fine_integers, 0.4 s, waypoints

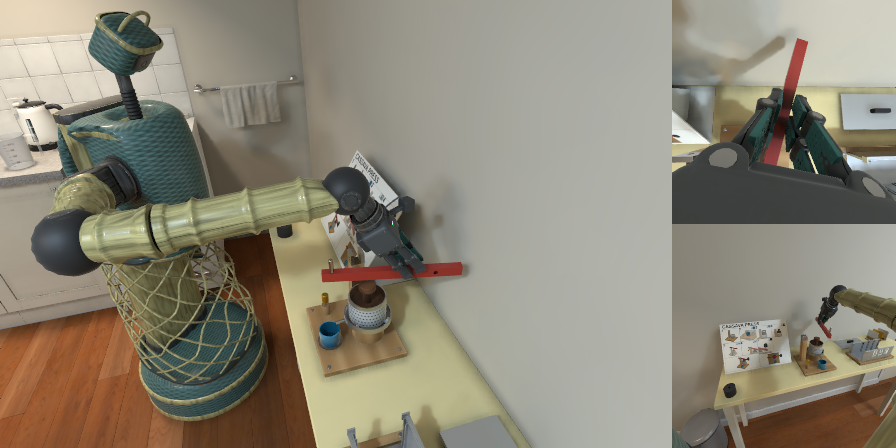R 992 -143 261, 45 35 -82, 46 -88 -12, 15. Camera 1162 -769 767, -41 74 -53, 89 45 -4
99174,-14325,26141,-27116,-6190,-7924,1543

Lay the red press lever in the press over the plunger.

95347,-14349,26730,-24343,-11916,-6958,0
